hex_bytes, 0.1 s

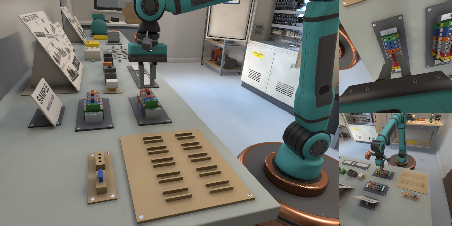R -58 226 703, 0 100 0, -96 0 -29, 22. Camera 312, 2 42 91, 100 -5 0

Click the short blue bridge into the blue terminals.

90187A7F7800800800CD4
